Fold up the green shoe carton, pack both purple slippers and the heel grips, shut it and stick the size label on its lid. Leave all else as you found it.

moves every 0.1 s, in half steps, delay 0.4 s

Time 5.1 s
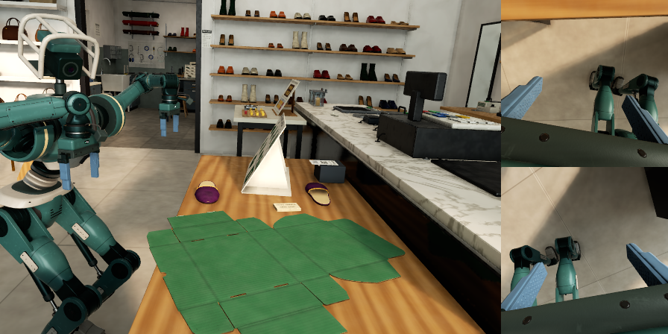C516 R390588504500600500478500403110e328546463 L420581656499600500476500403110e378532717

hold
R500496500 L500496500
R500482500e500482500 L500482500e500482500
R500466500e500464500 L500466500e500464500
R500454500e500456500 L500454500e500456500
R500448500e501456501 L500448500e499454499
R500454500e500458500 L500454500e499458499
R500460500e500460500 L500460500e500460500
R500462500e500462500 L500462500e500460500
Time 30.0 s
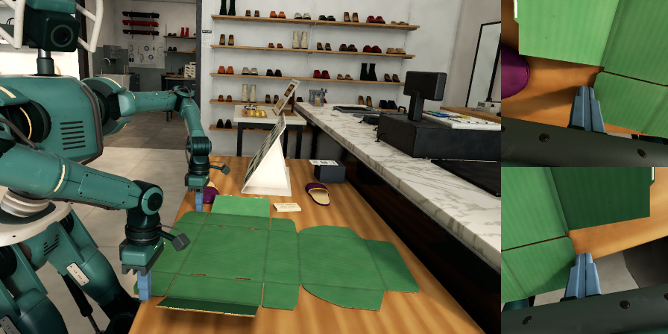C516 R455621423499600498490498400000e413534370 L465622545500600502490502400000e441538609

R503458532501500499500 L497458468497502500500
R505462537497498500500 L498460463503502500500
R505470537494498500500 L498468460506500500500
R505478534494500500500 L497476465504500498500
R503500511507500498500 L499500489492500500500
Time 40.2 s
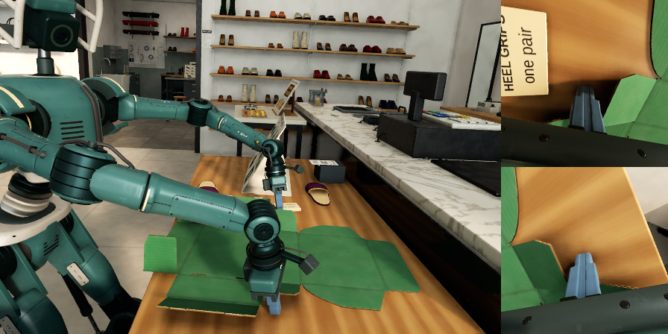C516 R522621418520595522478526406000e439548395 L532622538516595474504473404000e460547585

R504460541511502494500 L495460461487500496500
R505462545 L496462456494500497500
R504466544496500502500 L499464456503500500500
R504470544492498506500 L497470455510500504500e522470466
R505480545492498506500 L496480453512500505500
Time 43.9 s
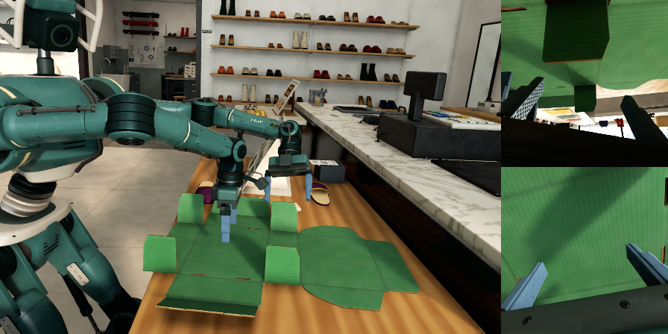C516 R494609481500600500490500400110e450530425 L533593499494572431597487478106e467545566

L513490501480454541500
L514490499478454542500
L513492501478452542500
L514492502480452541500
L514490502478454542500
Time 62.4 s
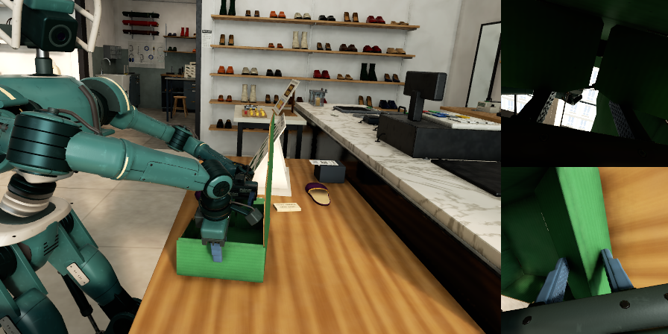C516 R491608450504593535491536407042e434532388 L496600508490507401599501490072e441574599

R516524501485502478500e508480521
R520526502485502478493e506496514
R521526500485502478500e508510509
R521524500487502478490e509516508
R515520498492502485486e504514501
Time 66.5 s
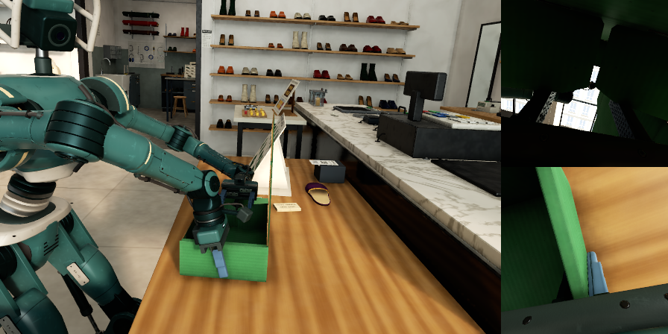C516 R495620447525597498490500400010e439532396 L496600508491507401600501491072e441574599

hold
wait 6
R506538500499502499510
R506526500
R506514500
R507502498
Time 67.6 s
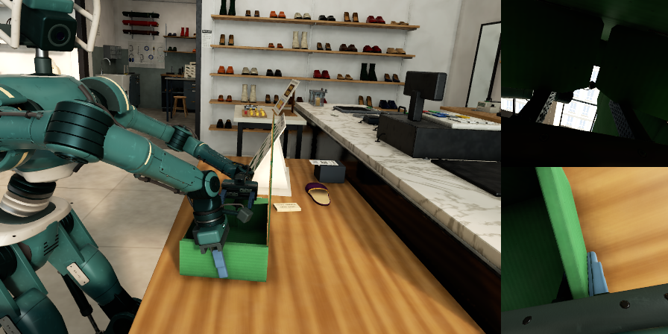C516 R495620447525597498491500400010e439532396 L496600508491507401600501491072e441574599

R507492498
R508484500497502495495
R506486500
R504494498499500499495
hold
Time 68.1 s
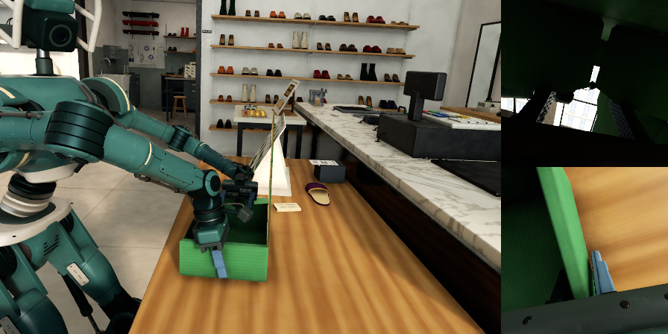C516 R494619447524597499491501400020e439531396 L496600508490507401600501490072e441574599

R503502500500500500497
hold
hold
R501502501500502500497
hold
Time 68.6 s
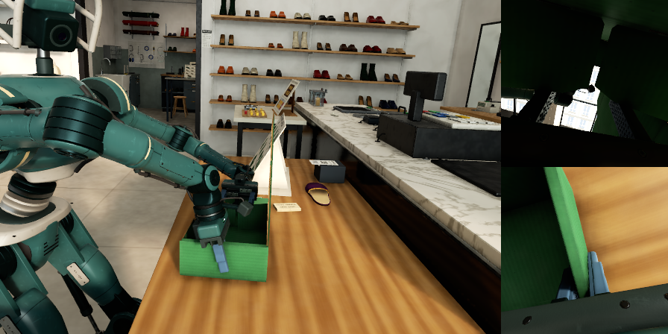C516 R495616447526597498490500400010e438530395 L496600508490507401599501490072e441573599

R503504500
hold
R503506500
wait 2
R501522501
R501536501
R501552501
R501566501
R500566500500502503508
hold
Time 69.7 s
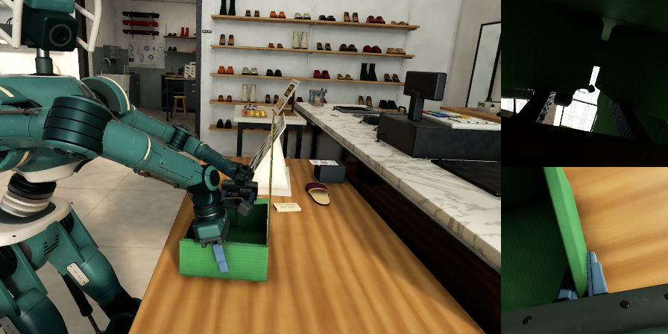C516 R495616447526596498491500400009e439530395 L496600508490507401600501490072e441573599

hold
hold
hold
hold
hold
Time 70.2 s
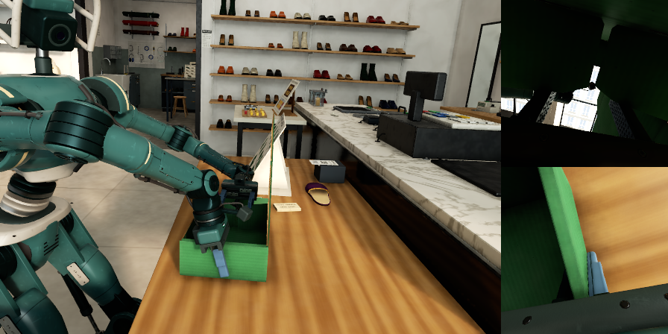C516 R495619447527596498491500400010e439532396 L496600508490507401600501490072e441574599

R501546501499502501504
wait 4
R501548501500502500509
hold
R501550501
hold
R501552501
R501554501
hold
R501554501500502500509
hold
hold
hold
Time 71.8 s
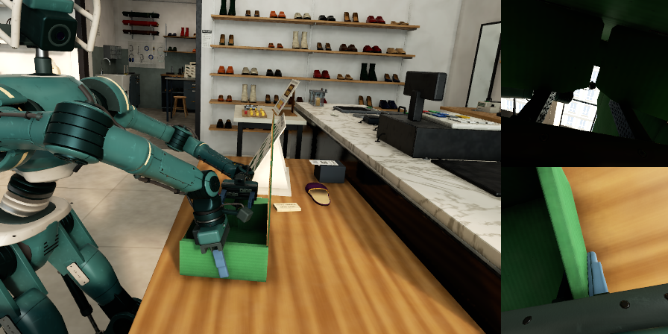C516 R495620447526597498491500400010e439532396 L496600508490507401600501490072e441574599

R503552500
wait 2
R503540500499500499510
R503528500
R503516500
R504504498497502497500
R504492498
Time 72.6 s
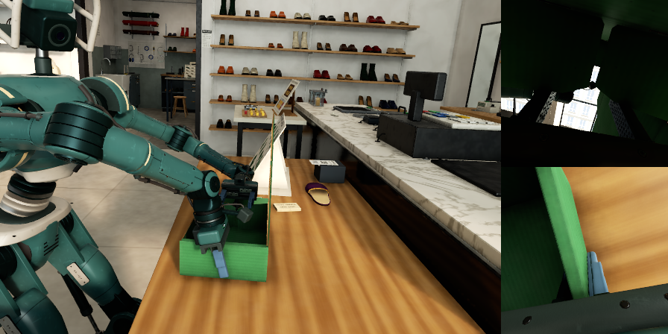C516 R495620447525597498491501400013e439532396 L496600508490507401600501490072e441574599

R504484501497502497495
R506488500
R504496498499500499495
hold
R503502500500500500497
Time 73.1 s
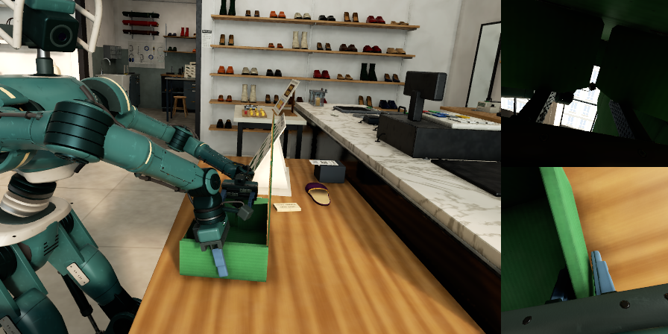C516 R495617447525597498490500400017e439531395 L496600508490507401599501490072e441574599

hold
R501502501500500500497
hold
hold
hold
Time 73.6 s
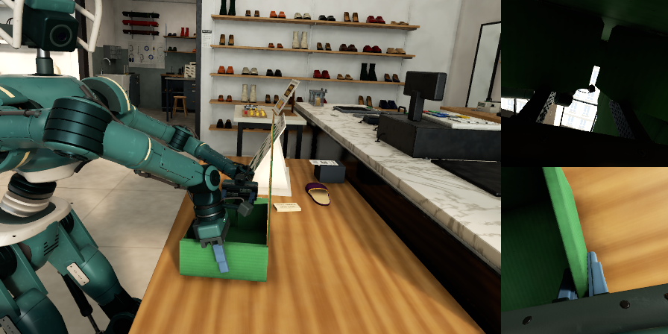C516 R495616447526597497491500400009e439530395 L496600508490507401599501490072e441574599

hold
R503504500
hold
R503506500
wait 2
R501522501
R501536501
R501552501
R500564500e511526512
R500562500
R499554499
hold
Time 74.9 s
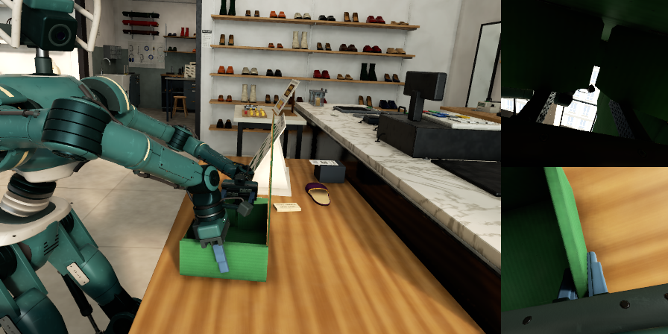C516 R495617447527596497491500400010e439531395 L496600508490507401600501490072e441574599

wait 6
R499552501
hold
R499554501
hold
hold
R499556501
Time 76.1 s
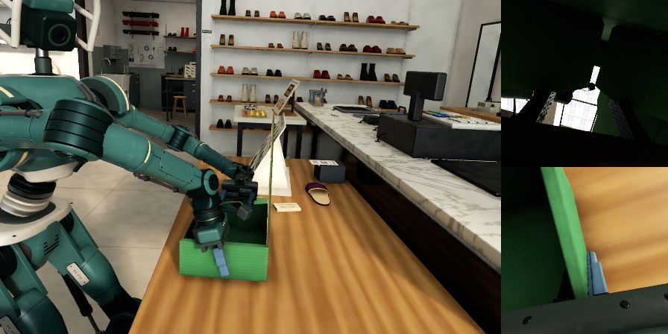C516 R495619447528596497491500400009e439531396 L496600508490507401600501490072e441574599

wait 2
R499544501502502504511
R499532501
R500518500
R501504499
R504494498
R503486500
R503488500
hold
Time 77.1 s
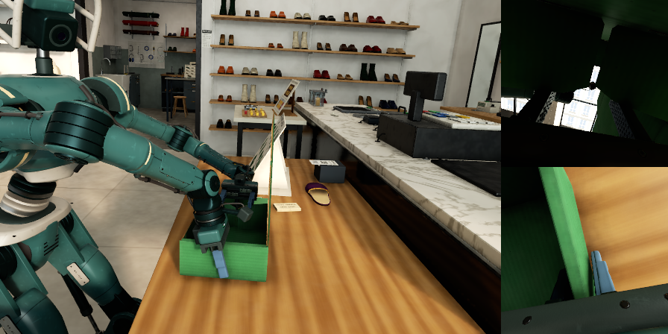C516 R495619447525597499491501400020e439531395 L496600508490507401599501490072e441574599

hold
R501502499497502500495
hold
R503504500500500500495
R504504498500500500495
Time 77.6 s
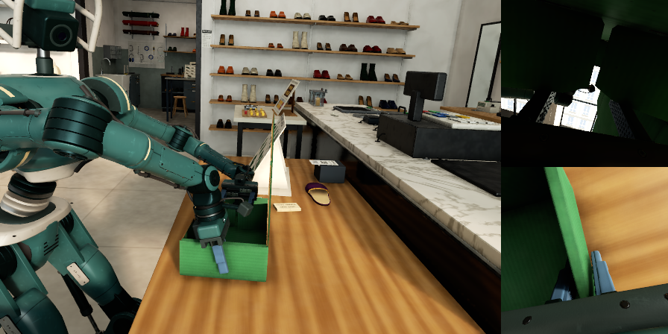C516 R495616447526597498491501400020e438530395 L496600508490507401599501490072e441573599

hold
R503504500500500500497
hold
hold
hold
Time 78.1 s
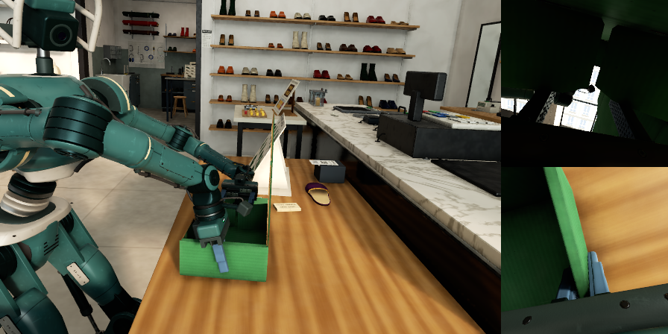C516 R495616447526596497490500401011e439530396 L496600508490507401599501490072e441573599

R501504501500502500497
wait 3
R503506500
hold
hold
R501522501
R501536501
R501552501
R500566500500502503500
R500566500502502504508
R499556499
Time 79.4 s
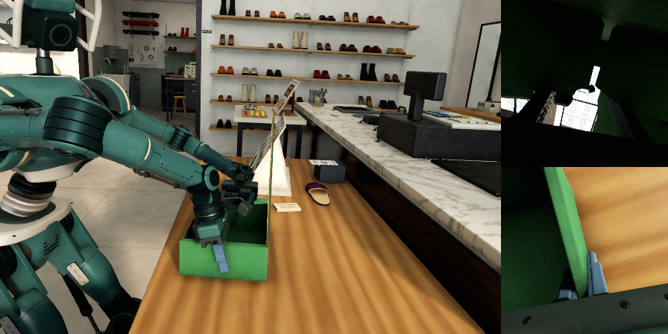C516 R495616447527596497491500400009e439530395 L496600508490507401599501490072e441573599

hold
hold
hold
hold
hold
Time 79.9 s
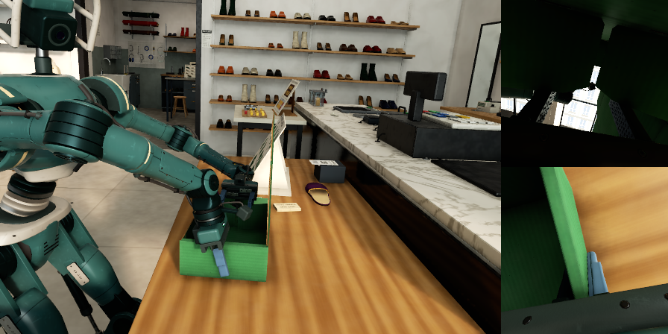C516 R495619447526596498491500400010e439532396 L496600508490507401600501490072e441574599

R503546500500502500504
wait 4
R503546500500502500509
R503548500
hold
R503550500
R503552500
hold
hold
R503538500499502499525
R503526500
R503512500
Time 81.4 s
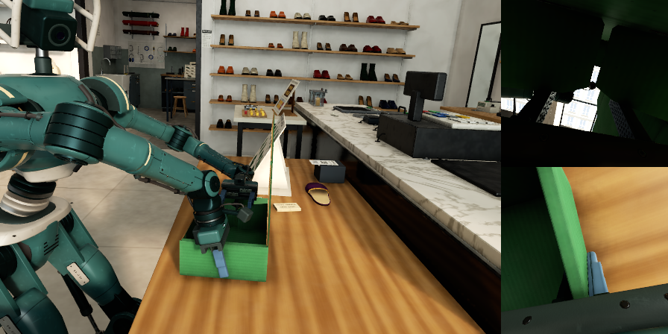C516 R495620447525597498491500400010e439532396 L496600508490507401600501490072e441574599

R504498498
R506486500
R506478500
R504482498
R503494500e499488501
R503500500
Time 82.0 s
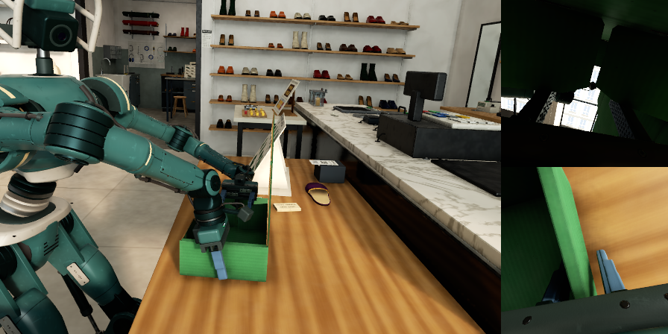C516 R495619447525597498490500400035e439531395 L496600508490507401599501490072e441574599

hold
hold
R503502500
hold
hold
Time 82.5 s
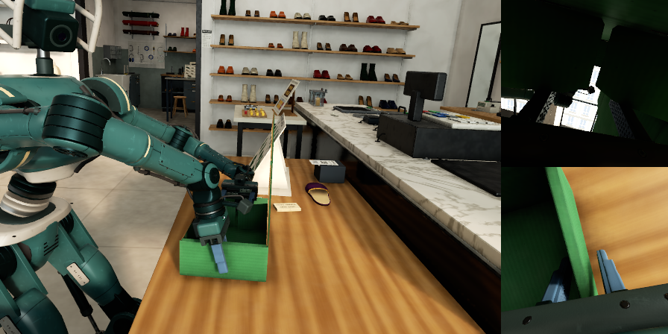C516 R495615447526596497490500400035e438529395 L496600508490507401599501490072e441574599

hold
hold
R504506498
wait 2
R503504500
hold
R503504500500500500495
R503506500 L501522501
R503508500499500501495 L501516501
R501510499
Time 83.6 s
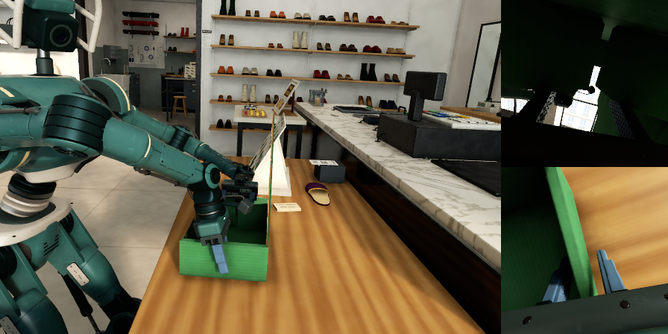C516 R495615447526596497490500400035e438529395 L496600508490507401599501490072e441574599

R501510499500500500495
R501508499
R501506499500500500495
R500506500
R500506500499500501495
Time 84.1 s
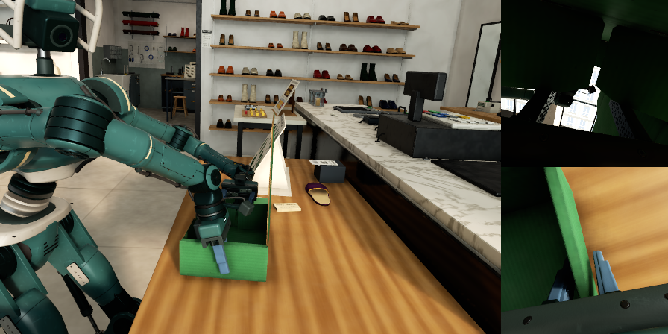C516 R495616447526596497490500400020e439530396 L496600508490508401599501490072e441573600

hold
R503502500500500500497
hold
R503502500
R503504500
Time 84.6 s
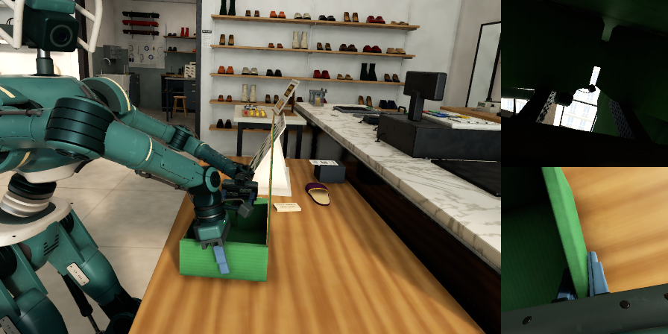C516 R495617447526597497490500400011e439530396 L496600508490508401599501490072e441573600

R503516500
R503530500
R501546499
R501558499
R499554499
R499554499
hold
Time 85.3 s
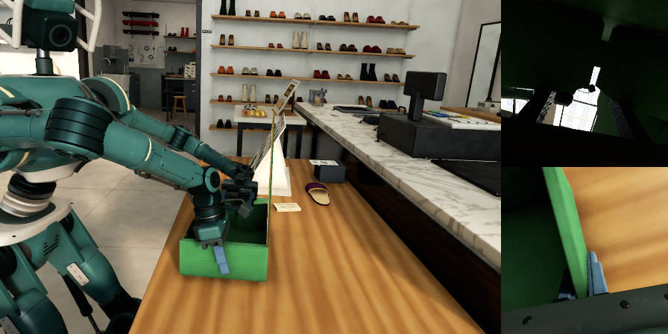C516 R495618447527596497491500400010e439531396 L496600508490508401599501490072e441573599

hold
R499552499502502504505
R499552499500502503504
R497552497500502503500
hold
R500550494
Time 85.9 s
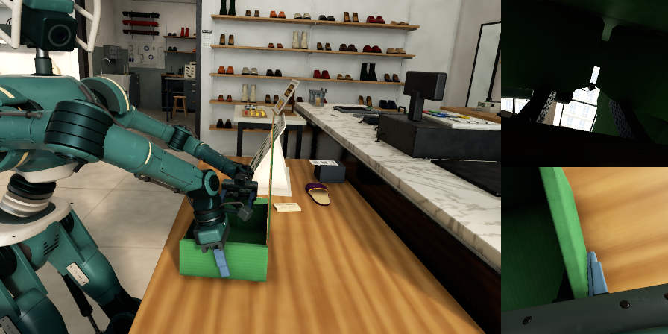C516 R496619447527596497491500400009e439532396 L496600508490508401600501490072e441574599

hold
R500552494
hold
hold
R500554494
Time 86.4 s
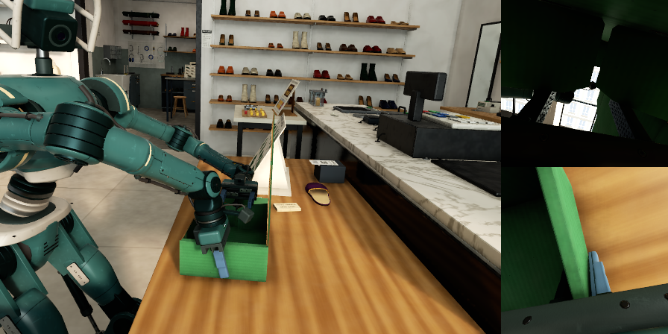C516 R495620447525597499491502400013e439533396 L496600508490508401600501490072e441574599

hold
hold
R501554493496502496497
hold
R501554493496502496497
hold
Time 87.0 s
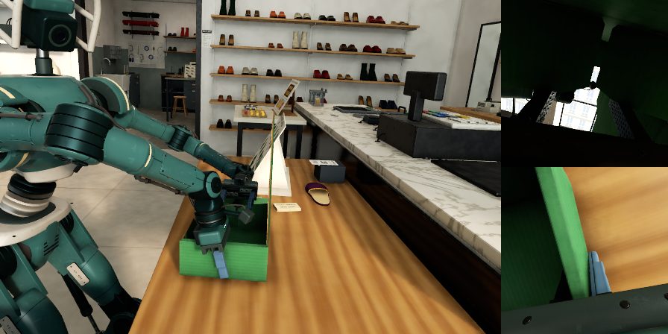C516 R495620447524597500491502400013e439533396 L496600508490508401600501490072e441574599

hold
R500556494
hold
R498556493
hold
hold
R498558493497502495496
R498558493497502495504
hold
hold
R498560493
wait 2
R501542493497502495510
R503526494497502495503
R505508494
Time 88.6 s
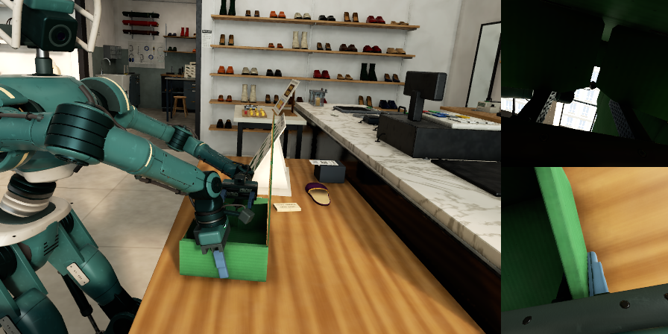C516 R495620447524597499491501400010e439533396 L496600508490508401600501490072e441573599

R507494495
R507494495494502495495
R505496497491502495500
R504500496490504496497
R505502494489504498500
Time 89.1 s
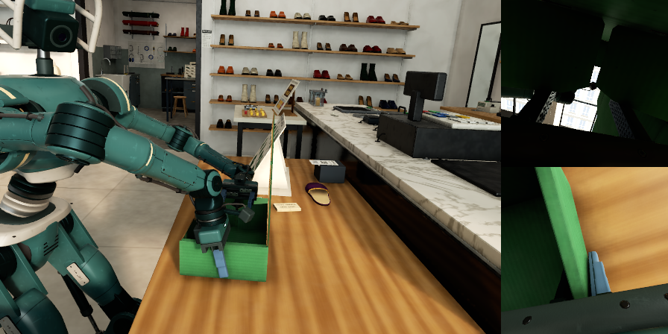C516 R495619447524597498490500400014e439532396 L496600508490507401599501490072e441574600

L500516500
R505504494
hold
hold
hold
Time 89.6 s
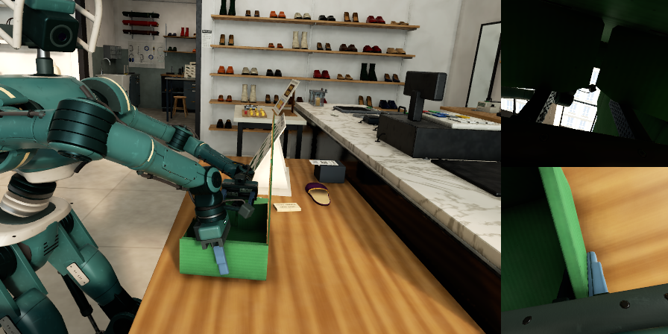C516 R495618447524597495491498400009e439531397 L496600508490508401599501490072e441573600

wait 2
R504514493
R501526493e513500522
R501532493e514504523
R500538492e514514520
R498548490
R497556489
R495558490487506502508
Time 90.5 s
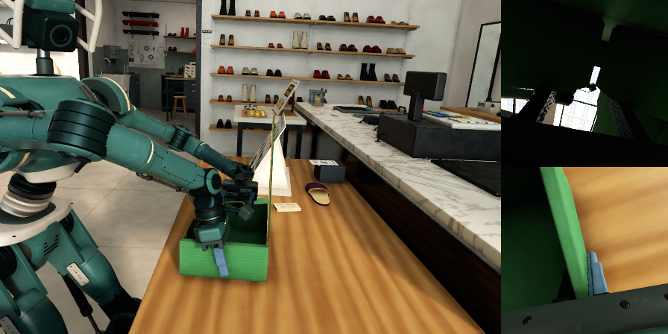C516 R495619446525597496491499400009e440531397 L496600508490508401600501490072e441573599

R495558490487506502500
R495558490
hold
hold
hold
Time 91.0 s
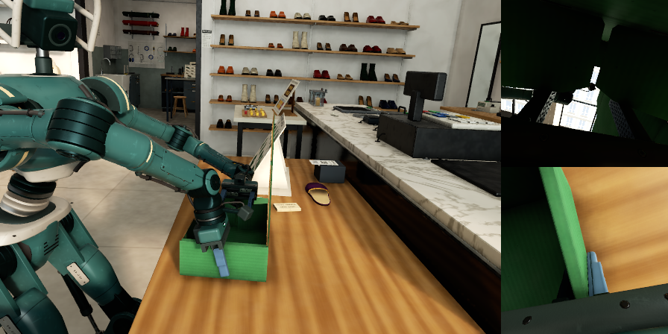C516 R495619446526597496491499400010e440531397 L496600508491508401600501491072e441573599

hold
hold
R498534493493504499525 L502476518504502498500
R498518496497502500500 L504442538505504494460
R503498500500502497500 L504450549512514481460e503452524
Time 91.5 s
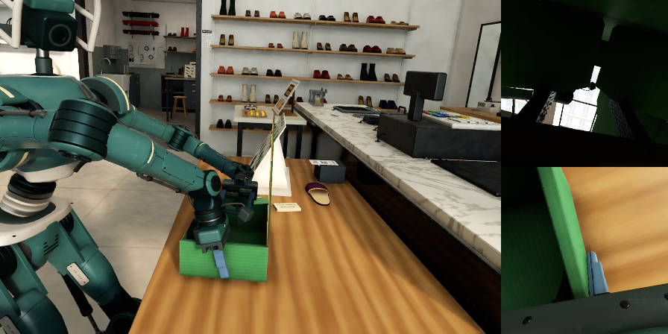C516 R495620446525597495490498400010e440531397 L496600508490508401600501491072e441573599

R506476503503500494525 L500490554524526468460
R506434503 L502512558528532460460
R503402505501500499537 L499518558529534459460
R501406520500500506500 L499520558529534459460
R498428538501502514500 L503522559530534460467
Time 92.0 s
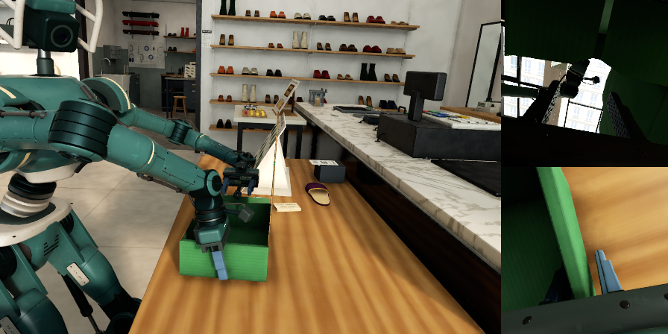C516 R495619446524597496490499401039e439530396 L496593517484517403598492483055e441565604

R496468574500502524500 L503522559530532460500
R493504598502500531500e550514591 L503520559530532457500
R491546586502500528500e544534583 L506520562530534457500
R495576554502500518500 L508520560530534457500
R497596521 L508518560529532459500
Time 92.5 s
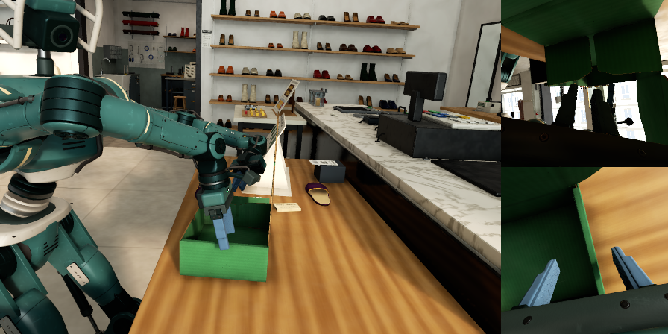C516 R495597453518598498490500401080e440522401 L497598533469552420578466448010e444558604

R497602506501500501500 L509516562529532459500
R500582500 L509516562530532460500
R500554500 L512518559530532460500
R500526500 L511524553526530462500
L510540543521524468500
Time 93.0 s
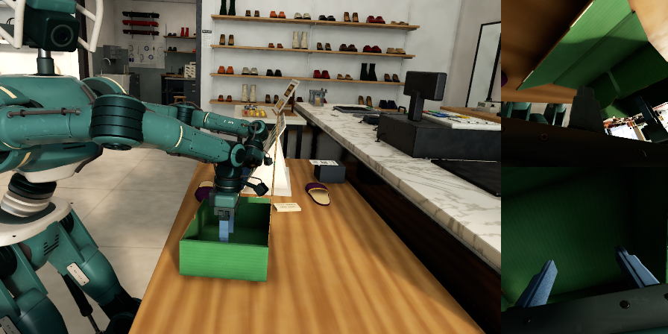C516 R493614469500600500490500401080e448535415 L499603550477582448540459418000e441552607

L507572522510512480500
L504592501498502490500
L501566496
L501524499497498500500
hold
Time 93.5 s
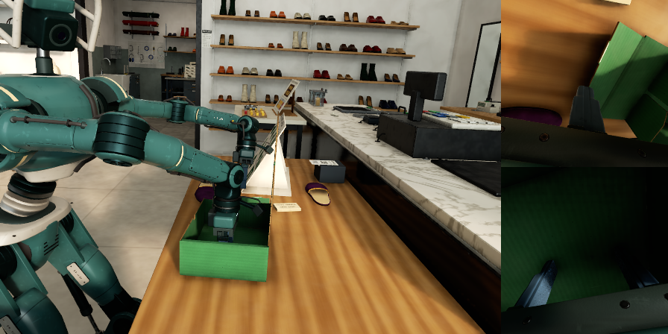C516 R494621469500600500490500401080e448538416 L501611564499596473504473404000e435551612

hold
hold
hold
L504504498
hold
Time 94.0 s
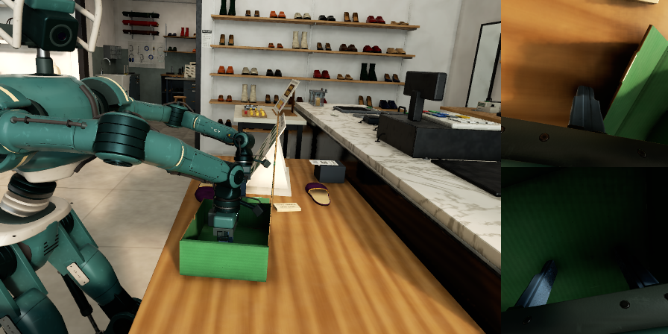C516 R494621469500600500490500401080e448538416 L501621563502596471503471404000e435554612

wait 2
L501504484499500501500
L501502469494500500500e505496497
L501480466486500501500
L501456469477500498500
L499448462472500499500
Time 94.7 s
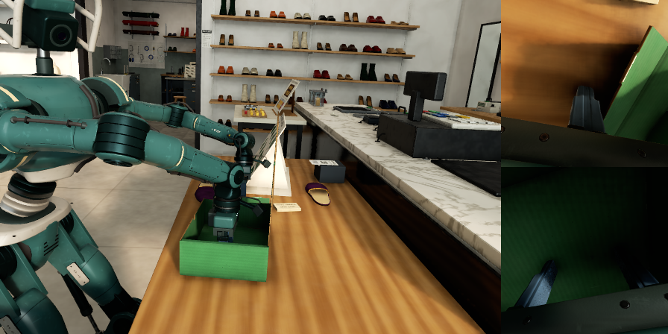C516 R494621469500600500490500401080e448538416 L501622562501595470504470405000e435554612

L497450452470500500500
L497462446473500500500
L498480448480500498500
L499506453490500499500
L499522459
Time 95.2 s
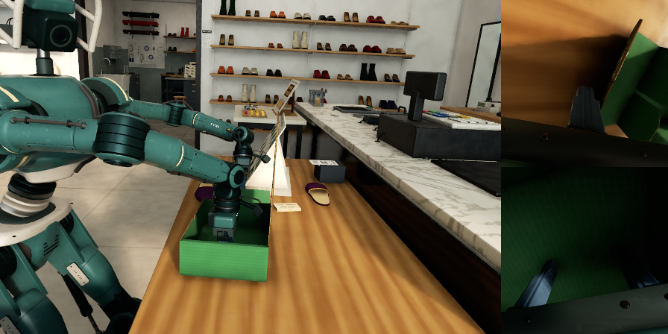C516 R494621469500600500490500401080e448538416 L500611551502587451503451413000e434553613

L499504459501504501500
L500472455507508501500
L498456448513510501500
L498454445513510501500
L497460438511508499500
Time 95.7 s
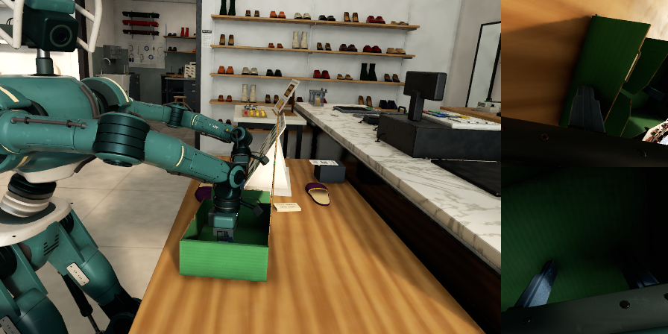C516 R494621469500600500490500401080e448538416 L499609540502582443503443418000e436554611

L498468434510508501500e540486464
L497480428507510501500e543488458
L498490434501508501500
L499496459500506500500
L502500486500502500500
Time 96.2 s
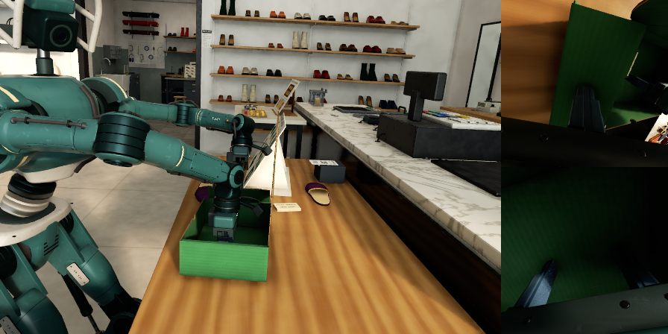C516 R494621469500600500490500401080e448538416 L498597524498588453495452412000e446551603

hold
hold
L504506498503500500511
L504506498506500500523
L503506497506500500500
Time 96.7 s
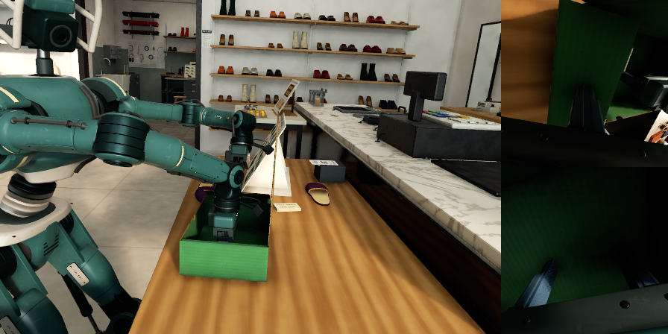C516 R494621469500600500490500401080e448538416 L497595515496589454491454412000e451550597

L504508498506500500521
L504510498507500501500
L504510496507500501514
L504508496506500500500
L505508497506500500516
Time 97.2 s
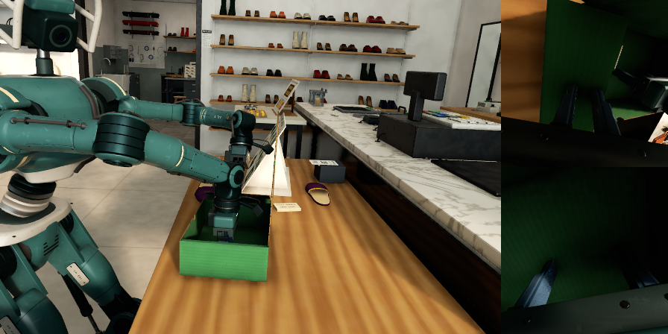C516 R494621469500600500490500401080e448538416 L497595514496590457491457410031e452550596

L504512498503500500500
L504516501497500500519
L506516503
L506516503494500500518
L504518501
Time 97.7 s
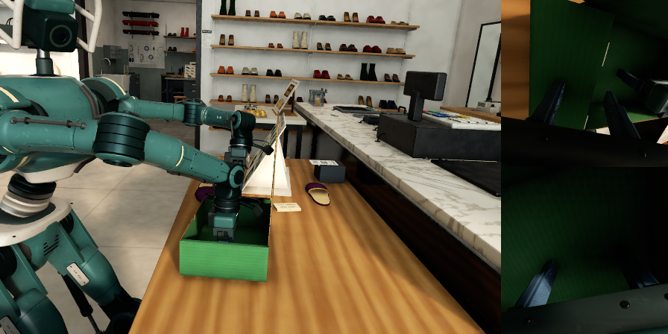C516 R494621469500600500490500401080e448538416 L497597513496593463491462408058e454549594

L504516501494500500500
L504518496486500501497
L504522490476500503493
L503526481472502504500
L501530474470502503494
